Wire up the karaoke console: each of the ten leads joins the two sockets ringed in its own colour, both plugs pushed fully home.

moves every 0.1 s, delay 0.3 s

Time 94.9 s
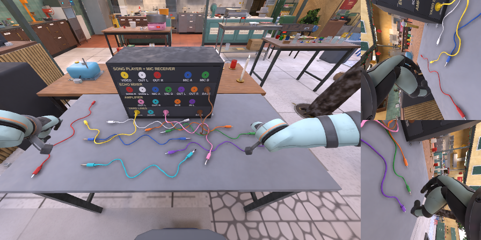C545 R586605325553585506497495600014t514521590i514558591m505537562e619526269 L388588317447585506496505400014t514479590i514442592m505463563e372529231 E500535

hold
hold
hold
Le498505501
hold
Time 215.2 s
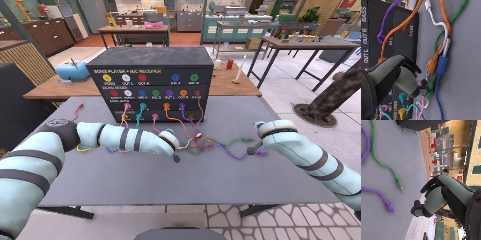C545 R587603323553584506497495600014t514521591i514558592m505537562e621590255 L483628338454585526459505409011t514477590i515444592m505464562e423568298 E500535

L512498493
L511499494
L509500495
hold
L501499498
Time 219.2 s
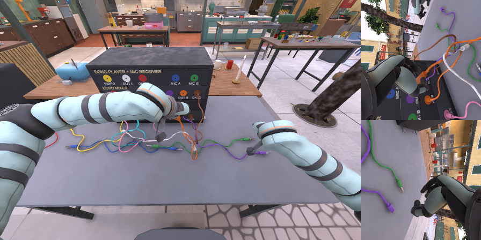C545 R587604323553584506497495600014t514521591i514558592m505537562e621591255 L501583334483585550408505461002t515472590i515452592m506462553e415554297 E500535

L508494525501518499500
L506498527501513500500
L503503530501508500500
L501505528501504500500
L499505523
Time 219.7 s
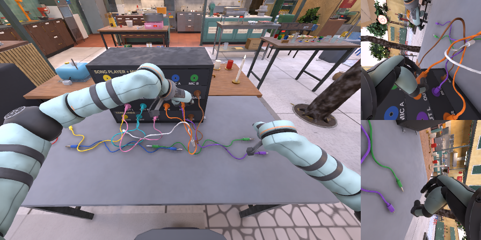C545 R587604323553584506497495600014t514521591i514558592m505537562e621591255 L507580349502585553400505494002t515472590i515452592m506462553e416556297 E500535

L499503513
hold
Lt501484491i504517488
Lt500488494i503514491m500500499
Lt499493497i502510494
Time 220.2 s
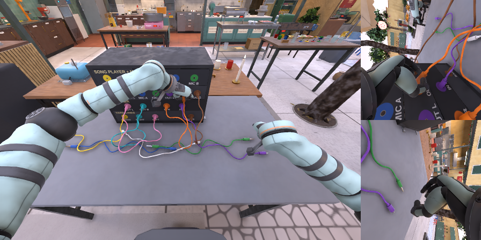C545 R587604323553584506497495600014t514521591i514558592m505537562e621591255 L508583361504585553400505500002t515472590i515452592m506462553e423559299 E500535

hold
L498498499
hold
hold
hold
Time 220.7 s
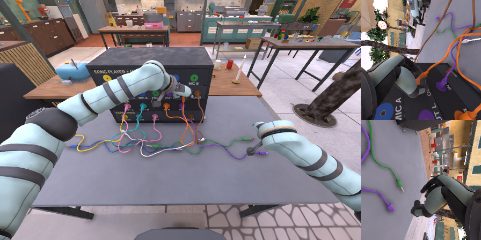C545 R587604323553584506497495600014t514521591i514558592m505537562e621591255 L508583361504585553400505500003t513473590i515452592m506462552e423559299 E500535

hold
hold
L499500500498500500500
L499501502496500500500
L500502503495500500500
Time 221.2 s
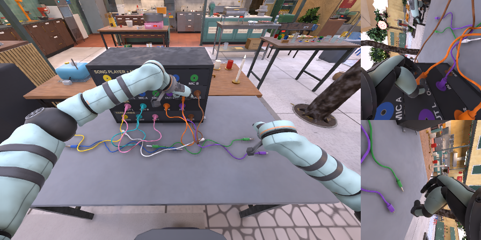C545 R587604323553584506497495600014t514521591i514558592m505537562e621591255 L507583361504585553400505500003t512473590i515452592m506462552e423559299 E500535

L500502502495500499500
L499501502496500499500
L499501502496500500500
L499500501
hold
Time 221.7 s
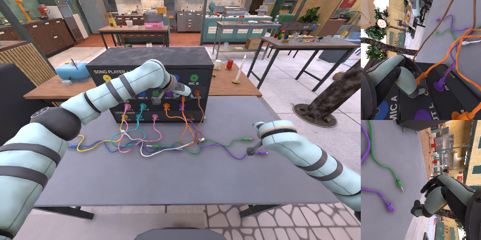C545 R587604323553584506497495600014t514521591i514558592m505537562e621591255 L507585362505589546400506499003t512473590i515452592m506462552e425559300 E500535

hold
hold
hold
hold
hold
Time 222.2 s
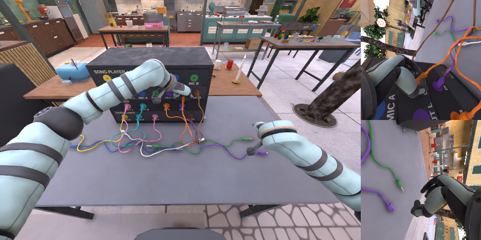C545 R587604323553584506497495600014t514521591i514558592m505537562e621591255 L507586363504590544400505499003t512473590i515452592m506462552e427559300 E500535

hold
hold
hold
hold
hold
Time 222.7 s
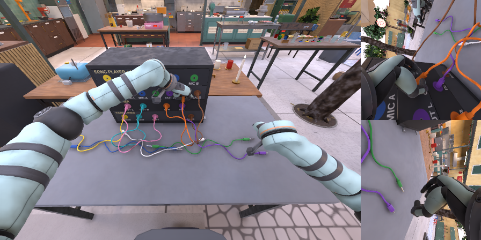C545 R587604323553584506497495600014t514521591i514558592m505537562e621591255 L507586363504590544400505499003t512473590i515452592m506462552e427559300 E500535

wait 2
L499499499500498500500
L500499500500496500500
L500498500500495500500
L500498499500495500500
hold
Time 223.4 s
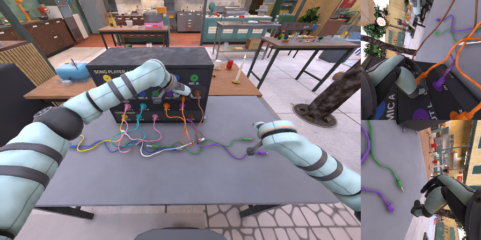C545 R587604323553584506497495600014t514521591i514558592m505537562e621591255 L507586363503590544400505497003t512473590i515452592m506462552e427559300 E500535

L499499499500499500500
hold
hold
hold
L499498500t502493497i502509494
L499498501t502494498
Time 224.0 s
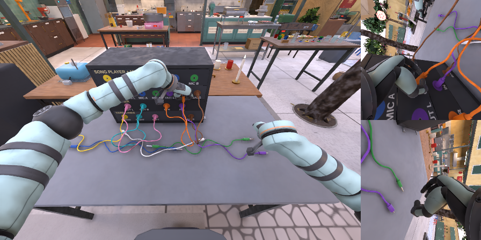C545 R587604323553584506497495600014t514521591i514558592m505537562e621591255 L508586363501590544401505491003t512473590i515452592m506462552e427558300 E500535

L499498502i502508495
L499498503t501495498i501507495
L499497502502501500500i500507496
L499495500504502500500t501494498
L499494500505503500500t501492497i501508495
L499494499505504500500t500494498i501507496
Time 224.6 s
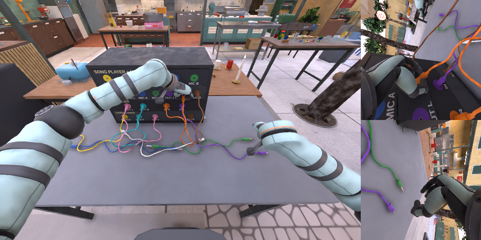C545 R587604323553584506497495600014t514521591i514558592m505537562e621591255 L508586365501590544401505491003t513473590i517452592m506462552e428558300 E500535

L499494499505504500500t500493498i501508495
L499494499504503500500t500492497i501509495
L499495500503502500500t500490496i502510494
Lt501488495i503511493
Lt501487494i503512492
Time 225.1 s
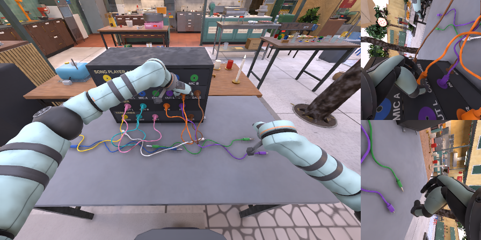C545 R587604323553584506497495600014t514521591i514558592m505537562e621591255 L508584365504586551400506498004t513474591i515452592m506462552e427559300 E500535

hold
hold
L500497500
L500497501t502481489i504517487m500500501
L500497502t502476485i505521482
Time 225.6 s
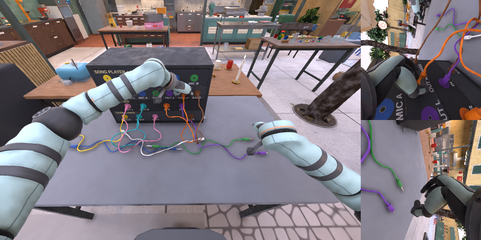C545 R587604323553584506497495600014t514521591i514558592m505537562e621591255 L508583365504585553400505500004t514474591i515452592m506462552e426559300 E500535

L499497503t502475484
L499498504i505522482
L499498504
L499497504
L499497506
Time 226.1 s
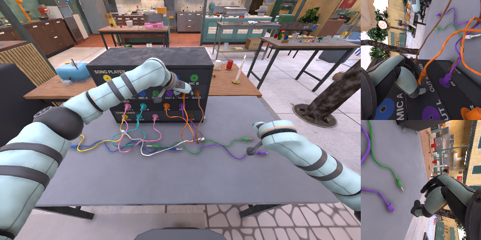C545 R587604323553584506497495600014t514521591i514558592m505537562e621591256 L508583366504585553400505500004t514474591i516452592m506462553e427559300 E500535

L498498507
L498498507
L498498507
L498498507t504475482
L498498508
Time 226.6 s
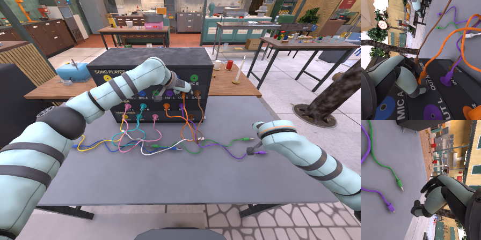C545 R587604323553584506497494600014t514521591i514558592m505537562e621591256 L508583369505585553400505500004t515474591i516452592m506462553e428559301 E500535

L498499509
L497499508
hold
hold
hold
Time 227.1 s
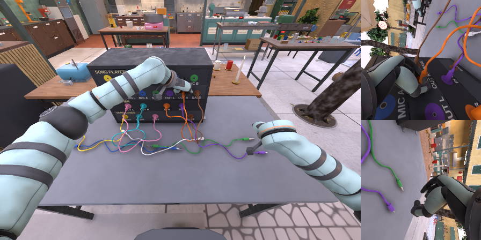C545 R587604324553584506497494600014t514521591i514558592m505537562e621591257 L508582370505585553400506500004t519473591i516452592m506462553e430559302 E500535

hold
hold
hold
hold
L498499501t500478486i504520485
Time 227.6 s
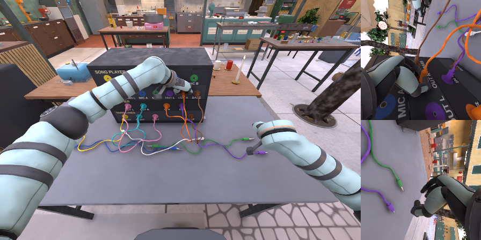C545 R587604324553584506497494600014t514521591i514558592m505537562e621591257 L508582371505585553400506501004t520473590i516452592m506462553e430559302 E500535

L498500497t499489495i502510494
L498500496t500501500i500501500
Li499499500
Lt500502500i495498499
Lt500503500i498498499
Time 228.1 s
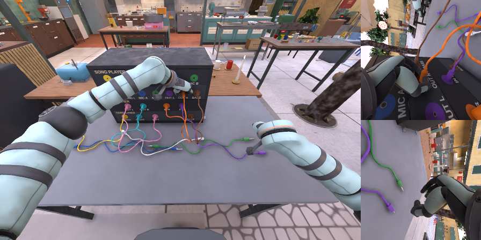C545 R587604323553584506497495600014t514521591i514558592m505537562e621591256 L508582370505584553400506500003t520473590i517452592m506462553e429559301 E500535

Lt500504500i499496499
Lt498507500i499491499m500501504
Lt496503500i499493500m500500505
Lt496501500m500500505
R505495498 L499493495t496499500i499499500m500500505
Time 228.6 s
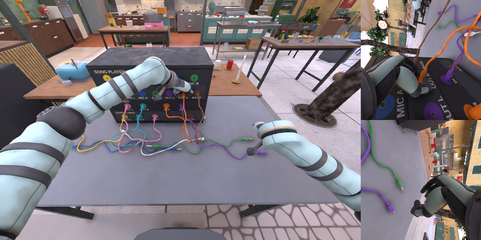C545 R587604323553584506497495600014t514521591i514558592m505537562e621591255 L508583369505585553400505500009t520477590i516449592m506462553e428559301 E500535

R518488495 L499483489t498499500m500501504
R532481492 L499477479500497500500m500501504
R541477489 L500479467500492500500
R542476489 L498483459500487500500
R535479491500499500500e513485474 L493489456499484500500
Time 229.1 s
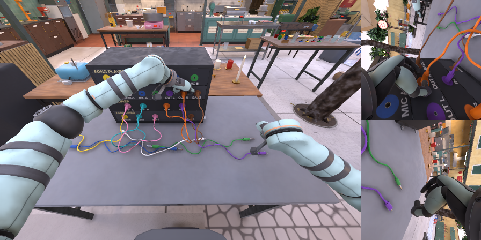C545 R591602322553584506497495600014t514521591i514558592m505537562e624588252 L508580367505585553400506500015t515480590i514442591m506463560e427557300 E500535

R523485494 L484494461499482500500
R510492498 L472499469500481500500
L461502476499481500500
L454503480499481500500
L451503482499481501500
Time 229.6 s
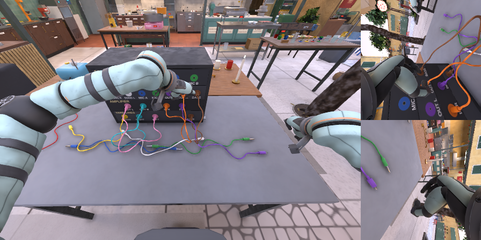C545 R610592318552585507496495600014t514521591i514558592m505537562e633577238 L504572347491585553403506475014t515479590i514442591m506464563e416548298 E500535

R499498498 L451503482499481501500
L451504483499481500500
L450504484499480500500
L449505484500480501500
L449507485500481501500
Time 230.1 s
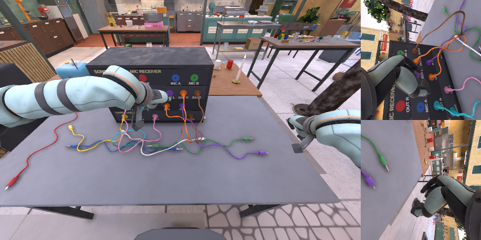C545 R611591318553585507496495600014t514521591i514558592m505537562e634577237 L480574336474585546418506443014t515479590i514442591m506464563e400543288 E500535

L448509487499481501500
L447511488499482501500
L448513489499483501500
L448514491499483500500
L449514492500483500500
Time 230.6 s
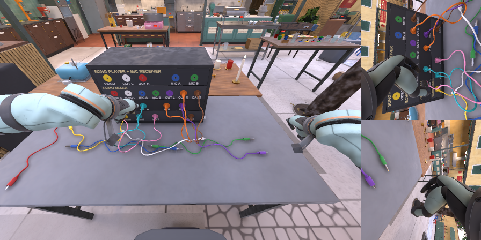C545 R611591318553585507496495600014t514521591i514558592m505537562e634577237 L452578327459585534443506418014t515479590i514442591m506464563e385540273 E500535

L449515492500484501500
L449515492500484501500
L449515492500484501500
L453514493500485500500
L461511494500488500500
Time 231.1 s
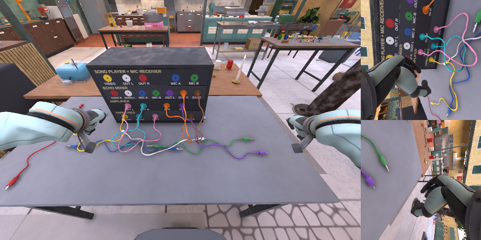C545 R611591318553585507496495600014t514521591i514558592m505537562e634577238 L424587323451585520472506404014t515479590i514442591m506464563e375538254 E500535

L474507495500492500500
L488503497
L498499499500499501500
hold
hold
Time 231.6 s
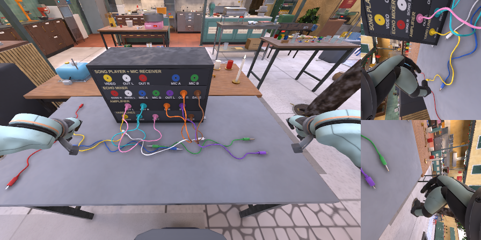C545 R611591318553585507496495600014t514521591i514558592m505537562e634577238 L401594319448585507496506400014t515479590i514442591m506464563e372535242 E500535

B497501500
B488505500
B474510501
B461514502
B452517502
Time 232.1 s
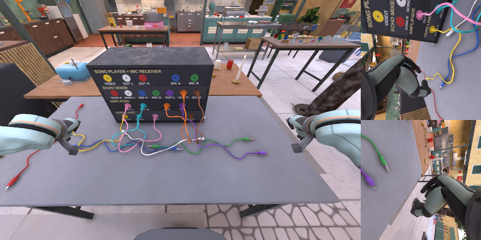C545 R611591318553585506496495600014t514521591i514558592m505537562e633577237 L400594319447585506496505400014t515479590i514442591m506464563e372535242 E500535

B448519502
B448519502
B453517502
R501501503 B463514502
B475510501
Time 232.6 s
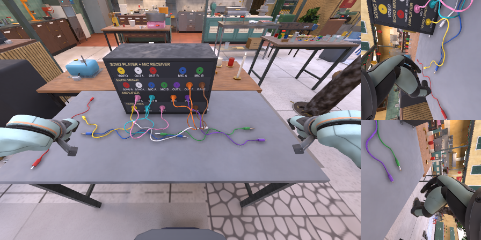C545 R611591318553585507496494600014t514521591i514558592m505537562e634577238 L400594319447585507496506400014t515479590i514442591m506464563e372535242 E500535

B489504500
hold
hold
hold
hold
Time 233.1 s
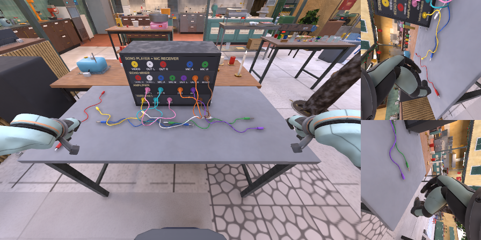C545 R611590319553584507496494600014t514521591i514558592m505537562e635578240 L401594320447585507496506400014t515479590i514442591m506464563e373536245 E500535

hold
hold
hold
hold
L515501505t500495500i501505500
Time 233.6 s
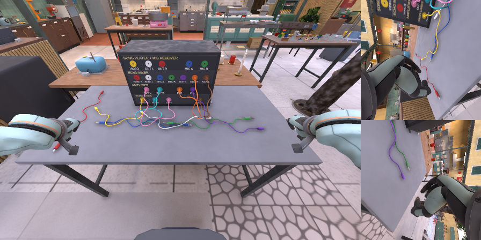C545 R611591318553585507496495600014t514521591i514558592m505537562e634577238 L400594319447585507496506400014t515479590i514442591m506464563e372535242 E500535

L530504510500499500500
L540506514500498500500
L547508517500498500500i500505500
L550508518500498500500t500498500i500505500
L550507517500498500500
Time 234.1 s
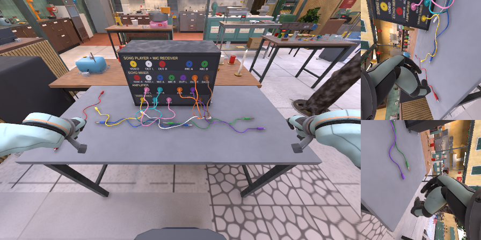C545 R611591318553585507496495600014t514521591i514558592m505537562e634577238 L407595322447585506497505400009t515476590i515446591m506464563e373539250 E500535

L549507517500498500500t500498500i500504500e538516549
L549508517501498500500t500497500
L550508517501498500500
L550508517500498500500t500496500
L549508517500498500500t500499499i500502499
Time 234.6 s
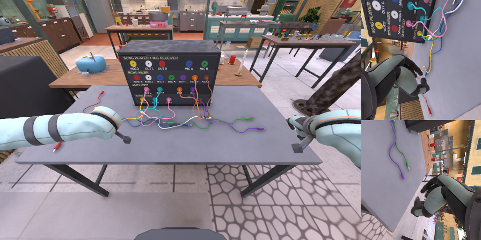C545 R611591318553585507496495600014t514521591i514558592m505537562e634577237 L433600331447585503501505400003t515473590i515452591m506464563e388552278 E500535

L548508518t501494496i502507496m500500498
L546512520501499499500t500500499i500501500m499500500
L542517522t501495498i501504498m500500499
L535524526500499499500t499500502i499496502m500500501
L528528529
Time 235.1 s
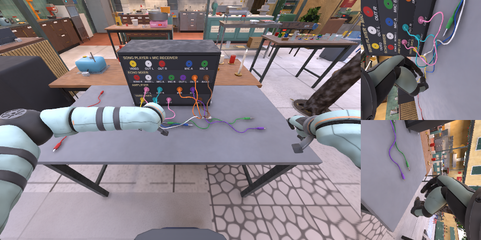C545 R611591318553585506496495600014t514521591i514558592m505537562e633577237 L461605341446584501506505400000t515469589i516455591m506464562e414558296 E500535

L520526526501501499500
L513521520t500501501
L506511510
L500503503
hold
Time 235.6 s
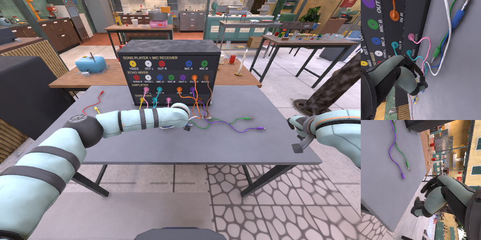C545 R611591318553585507496495600014t514521591i514558592m505537562e633577237 L479618356446584499508504400000t514468590i516454591m505464562e438568300 E500535

hold
hold
hold
L499504501500497500500t500506500i499494500
L498510504500494500500
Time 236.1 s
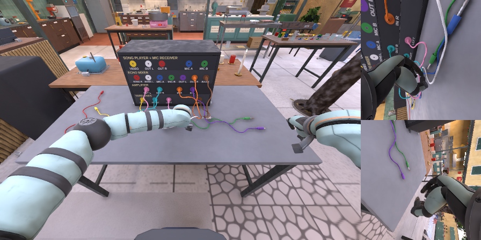C545 R611591318553585507496495600014t514521591i514558592m505537562e633577237 L481622359447584501507505400000t515468591i516453592m505463562e441569300 E500535

L498513505500493500500
L498514504500494500500t500503500
L498513502501496500500
L498510501
L499508500500500499500
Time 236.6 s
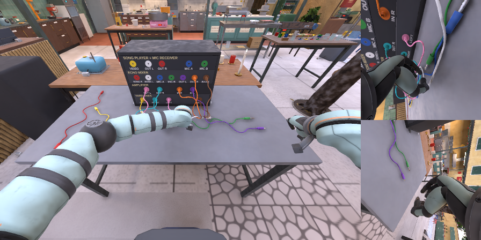C545 R611591318553585507496495600014t514521591i514558592m505537562e633577237 L481626360446584496514505401005t515473591i515448592m505463562e446572300 E500535

L499508499
hold
hold
hold
Lt501497501i500503500
